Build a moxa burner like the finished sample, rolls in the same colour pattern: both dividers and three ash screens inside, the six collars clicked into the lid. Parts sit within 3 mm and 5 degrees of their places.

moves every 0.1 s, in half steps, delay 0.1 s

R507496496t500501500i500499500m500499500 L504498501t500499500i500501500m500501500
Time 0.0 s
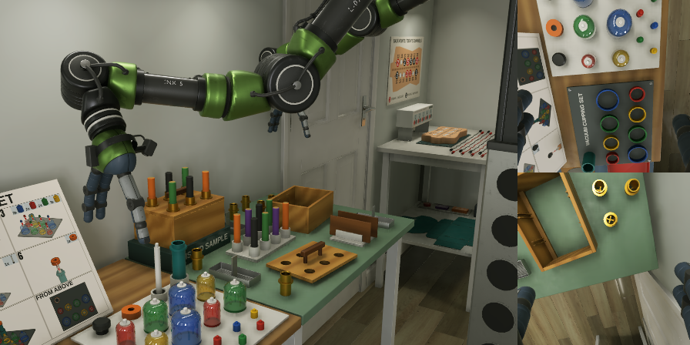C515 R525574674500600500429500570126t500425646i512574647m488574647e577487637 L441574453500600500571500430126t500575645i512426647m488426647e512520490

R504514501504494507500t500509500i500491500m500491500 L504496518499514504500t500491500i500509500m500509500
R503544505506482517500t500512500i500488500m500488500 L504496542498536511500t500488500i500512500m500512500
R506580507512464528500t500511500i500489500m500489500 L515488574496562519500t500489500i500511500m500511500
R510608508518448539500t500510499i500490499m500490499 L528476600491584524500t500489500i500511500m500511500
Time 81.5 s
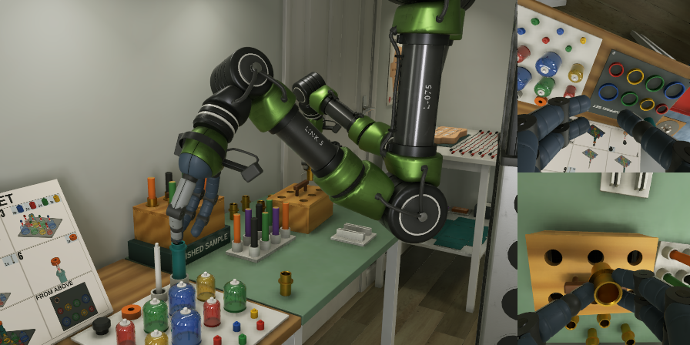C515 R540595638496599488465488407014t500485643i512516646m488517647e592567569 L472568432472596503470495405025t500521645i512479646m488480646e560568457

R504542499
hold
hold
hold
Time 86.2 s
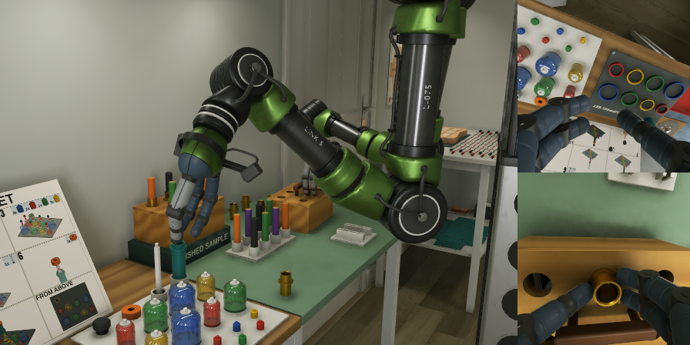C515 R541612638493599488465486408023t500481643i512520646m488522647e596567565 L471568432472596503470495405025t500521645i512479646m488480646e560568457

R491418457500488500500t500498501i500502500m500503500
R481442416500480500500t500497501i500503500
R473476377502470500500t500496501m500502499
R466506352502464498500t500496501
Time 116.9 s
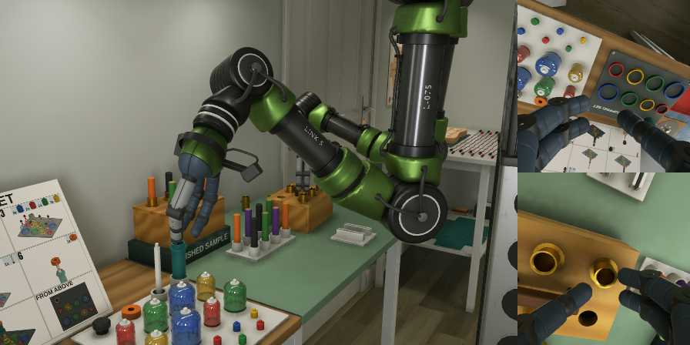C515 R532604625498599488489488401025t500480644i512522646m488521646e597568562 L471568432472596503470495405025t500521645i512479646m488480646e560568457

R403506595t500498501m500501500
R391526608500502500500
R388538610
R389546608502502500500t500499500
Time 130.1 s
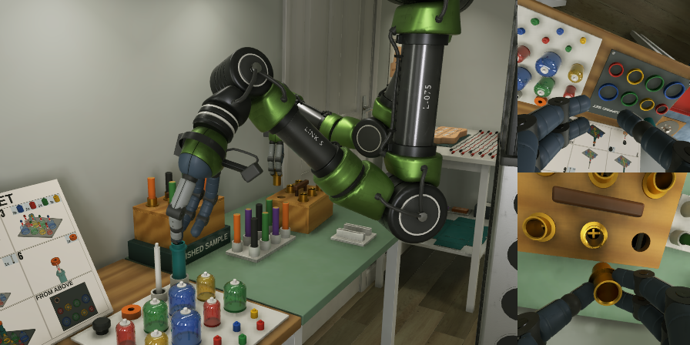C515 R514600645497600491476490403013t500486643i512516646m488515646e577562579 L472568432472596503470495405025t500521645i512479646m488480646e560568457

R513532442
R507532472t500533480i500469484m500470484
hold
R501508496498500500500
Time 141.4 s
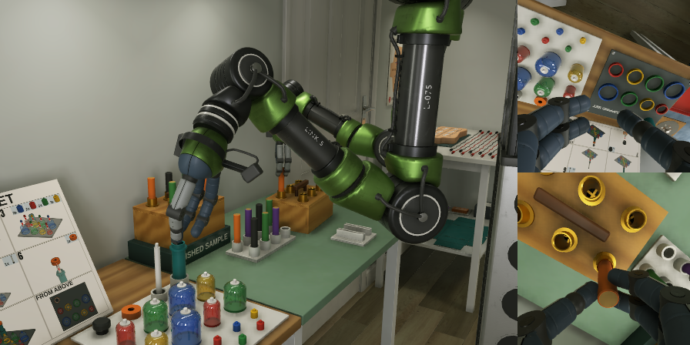C515 R516598632500600496515496401007t500488645i512512646m488512646e586566570 L472568432472596503470495405025t500521645i512479646m488480646e560568457

hold
R504518499
hold
hold
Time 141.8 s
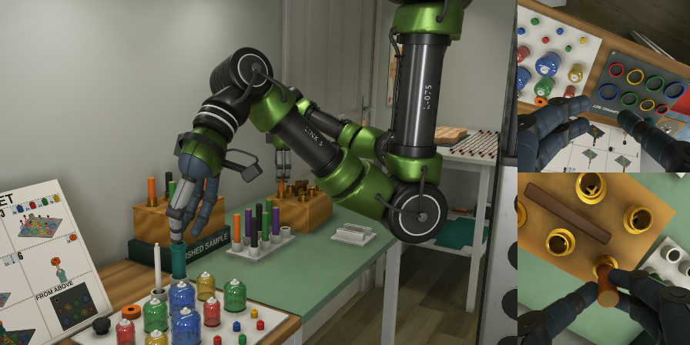C515 R516602632500600496515496401007t500488645i512512646m488512646e587566569 L471568432472596503470495405025t500521645i512479646m488480646e560568457

hold
R502502500t500506498i500494498m500495498
R502500500t500501500i500499500m500499500
Rt500498500i500501500m500501500
Rt500497500i500503500m500503500
Rt500496500i500504500m500504500
Rm500504500
Ri500503500
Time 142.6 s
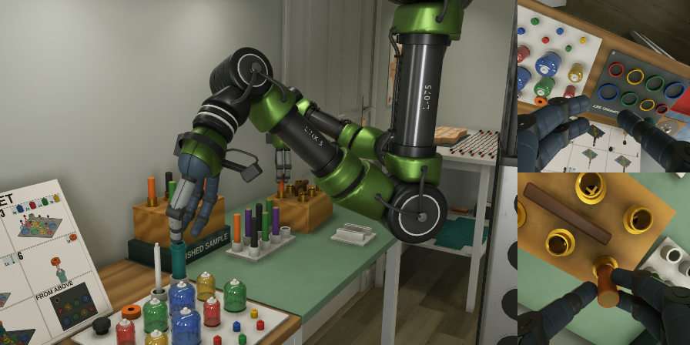C515 R516602632500600496515496401013t500485645i512515647m488515646e587566569 L471568432473596503470495405025t500521645i512479646m488480646e560568457

Rt500498500
Rt500498500m500501500
Rt500498500m500501500
R502490500
R504474497
R504454497t500499500
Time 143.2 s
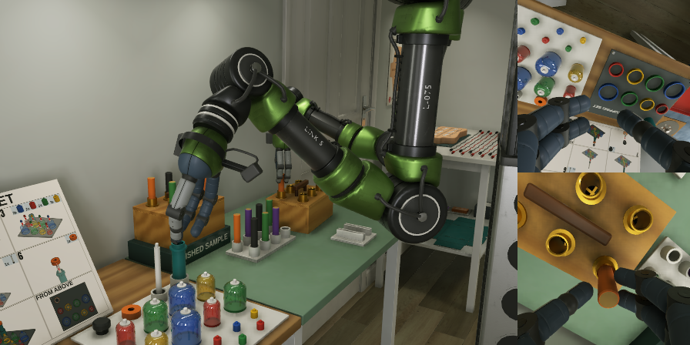C515 R517601632500600496515496401020t500481645i512518647m488518646e587566569 L471568432472596503470495405025t500521645i512479646m488480646e560568457

R502434498
R494434481502500500500t500498500i500501500m500501500
R481452449
R467488417504500499500
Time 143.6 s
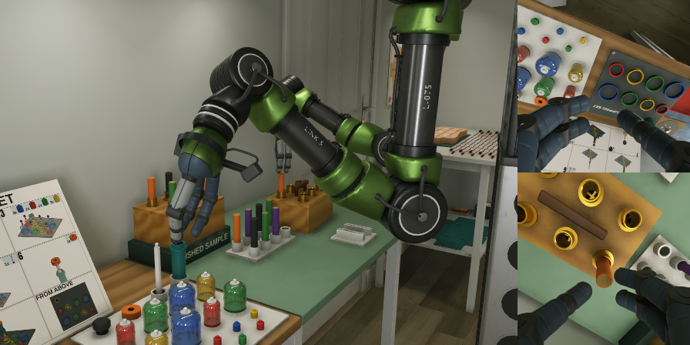C515 R516593631500600497515497401022t500480645i512519647m488518646e586566570 L471568432472596503470495405025t500521645i512479646m488480646e560568457

R458526394504502501500m500501500
R458554394504502501500
R465568405
R473566428502500502500
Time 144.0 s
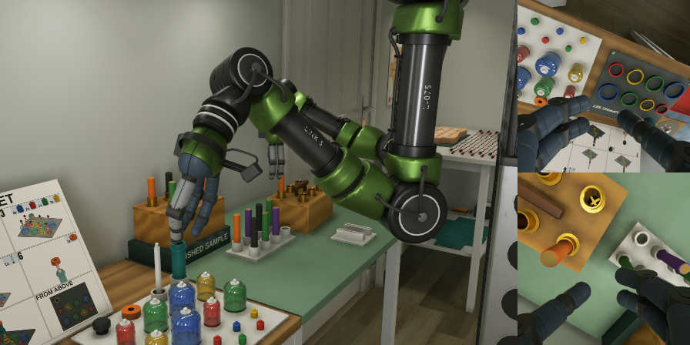C515 R510596616500600499514499401023t500479645i512519647m488519646e587566566 L471568432473596503470495405025t500521645i512479646m488480646e560568457

R482558453
R493544473
R497526486
hold
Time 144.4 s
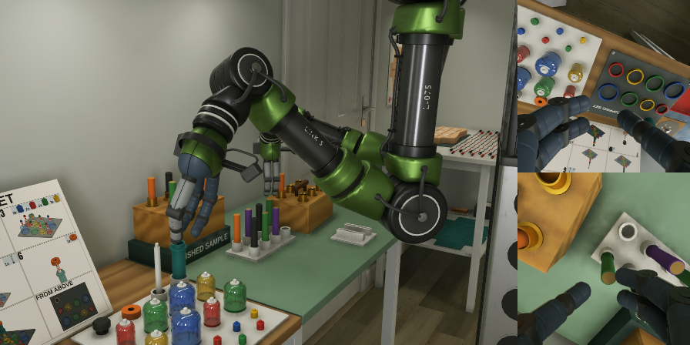C515 R507605609500600500514500401023t500479645i512519647m488519646e589567563 L471568432473596503470495405025t500521645i512479646m488480646e560568457

hold
hold
hold
R502516500
R502534500
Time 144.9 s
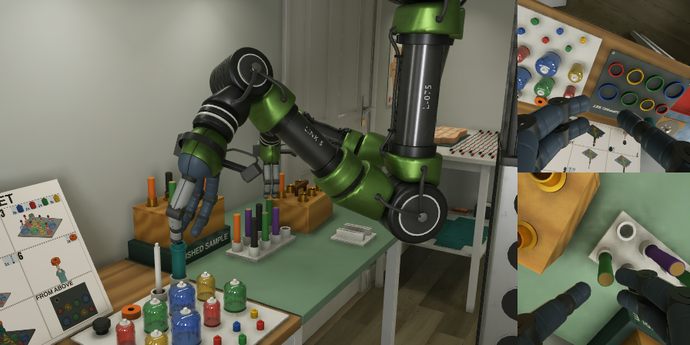C515 R507606608500600500514500401023t500479645i512519647m488519646e590567563 L471568432472596503470495405025t500521645i512479646m488480646e560568457

R502546500
R502544500t500503500i500496500m500496500
R502534500t500504500i500495500
R502520500i500495500m500495500
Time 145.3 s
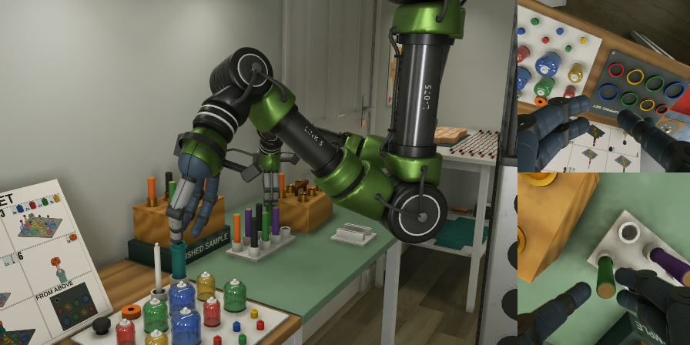C515 R507612608500600500514500401021t500480645i512518647m488518646e590567563 L471568432472596503470495405025t500521645i512479646m488480646e560568457

R502510500500502500500t500504500i500495500m500495500
Rt500504500i500495500m500495500
Rt500504500i500495500m500495500
Rt500499500i500499500m500495500
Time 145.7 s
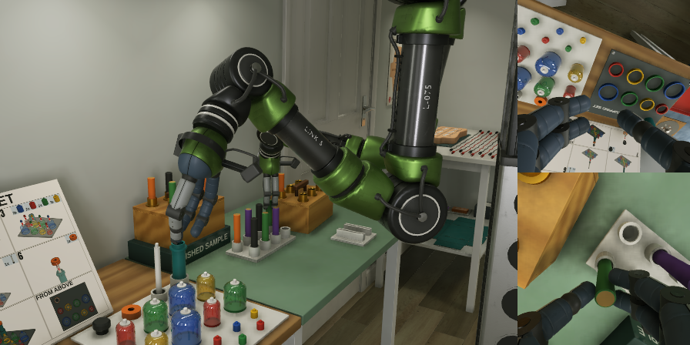C515 R507614608500600500514500401011t500484645i512513647m488513647e590567562 L471568432472596503470495405025t500521645i512479646m488480646e560568457

Rt500501500i500498499m500499500
Rt500506498i500495498m500497499
R502496500t500511496i500492497m500495497
R502478500m500494497
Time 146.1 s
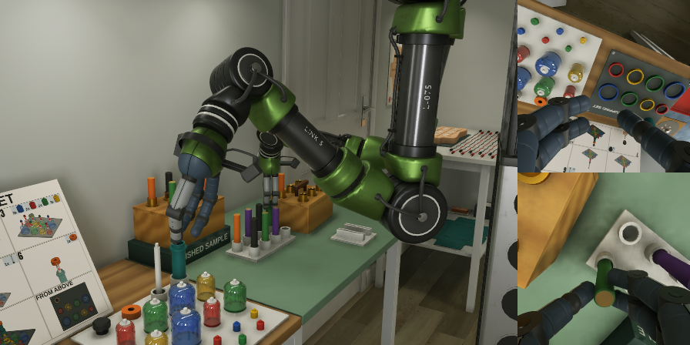C515 R507614608500600500513500401010t500485645i512512647m488511647e590567562 L471568432472596503470495405025t500521645i512479646m488480646e560568457

R502454502i500491497m500493497
R504424501
R509404506
R529390525t500509497
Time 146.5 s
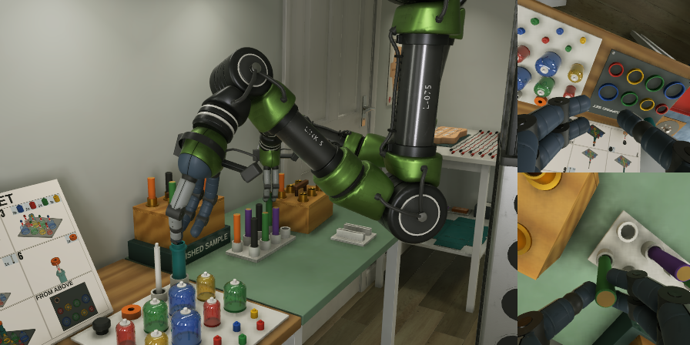C515 R507609608500600500513500401008t500486645i512511647m488511646e590567563 L471568432472596503470495405025t500521645i512479646m488480646e560568457

R552386547
R574392575498498498500t500510496i500490496m500492497
R589406598t500511495m500491496
R592424620t500513494i500488495m500490496
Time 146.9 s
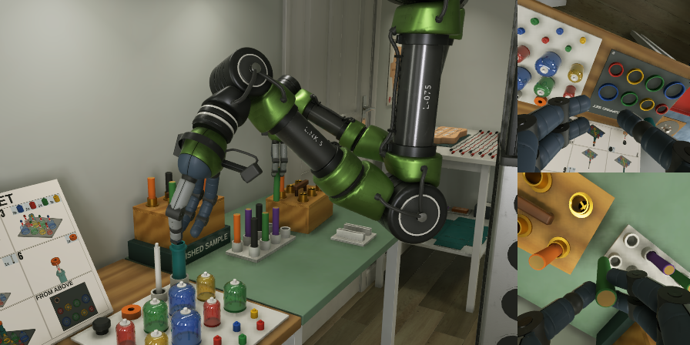C515 R513592614500600500514500401008t500486645i512511647m488511646e589567564 L471568432473596503470495405025t500521645i512479646m488480646e560568457

R589444637
R575468650498498500500t500512495
R562490657
R545510650
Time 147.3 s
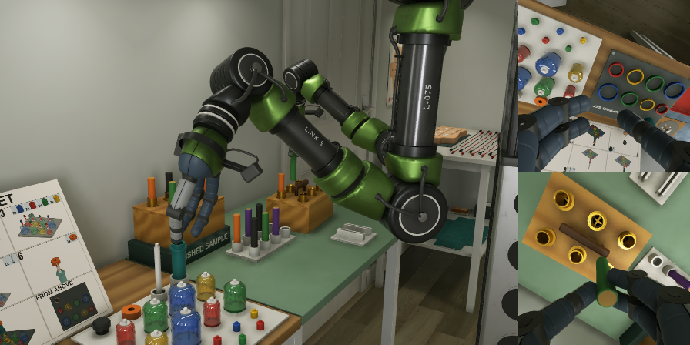C515 R527582637500600498515498401007t500487644i512511647m488511646e588566570 L471568432472596503470495405025t500521645i512479646m488480646e560568457

R531524634500500500500
R521530602
R512532569
R506524538
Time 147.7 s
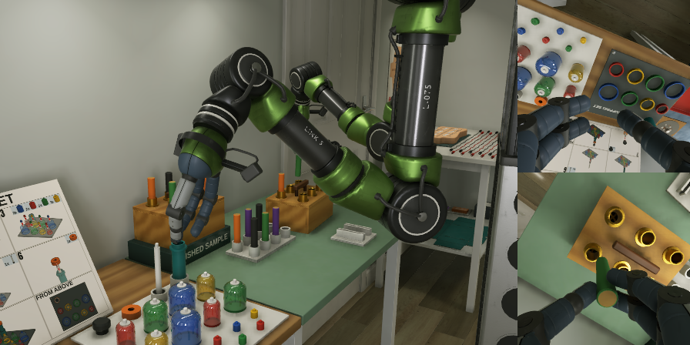C515 R532585657500600497515497401007t500487644i512511647m488511646e584564579 L471568432472596503470495405025t500521645i512479646m488480646e560568457

R503514516
hold
hold
hold
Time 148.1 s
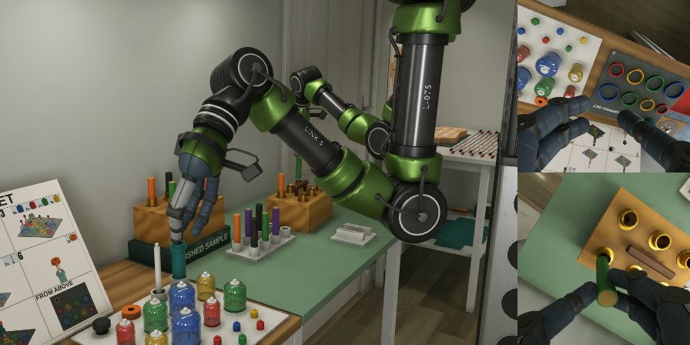C515 R532588660500600497515497401007t500487644i512511647m488511646e584563581 L471568432472596503470495405025t500521645i512479646m488480646e560568457

hold
hold
hold
R500498498
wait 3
R502498498495500497500
R502500498493500495500
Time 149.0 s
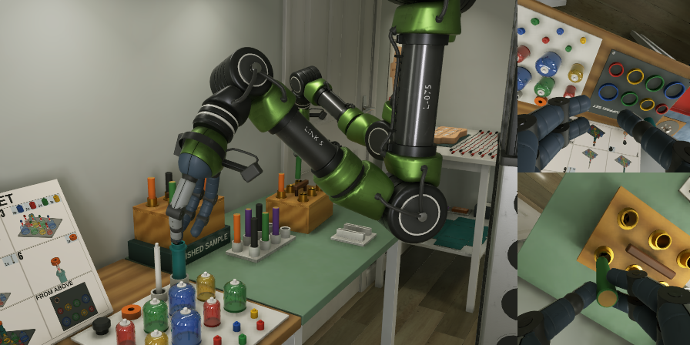C515 R532588660500600497515497401007t500487644i512511647m488511646e584563581 L471568432472596503470495405025t500521645i512479646m488480646e560568457

R502502498
R504508497
R502518498500500498500
R502528498
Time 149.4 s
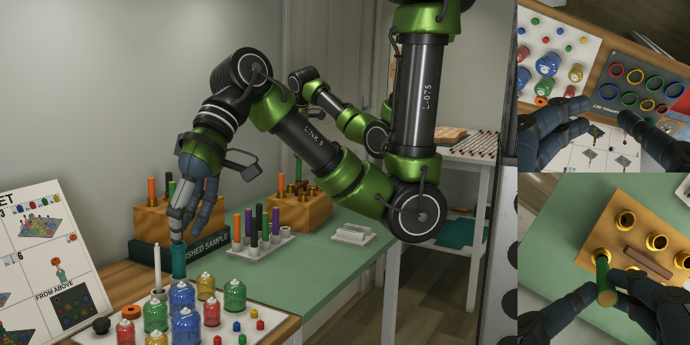C515 R532589660502600494515494401007t500487644i512511647m488511646e583563582 L471568432472596503470495405025t500521645i512479646m488480646e560568457

R502538498
R502546500
R504550499
R504554499
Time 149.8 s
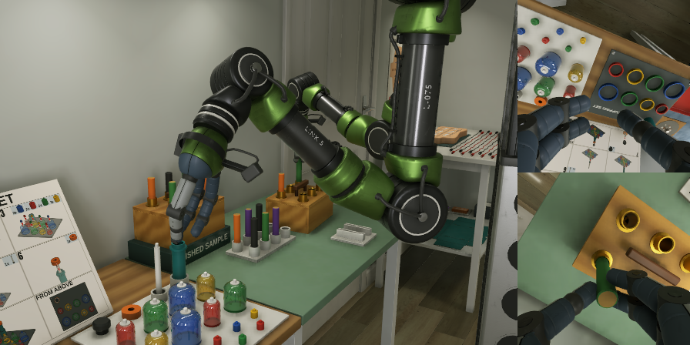C515 R532594660503600495515494401007t500487644i512511647m488511646e584563581 L472568432472596503470495405025t500521645i512479646m488480646e560568457

R504550499
R502542498
R502530498
hold
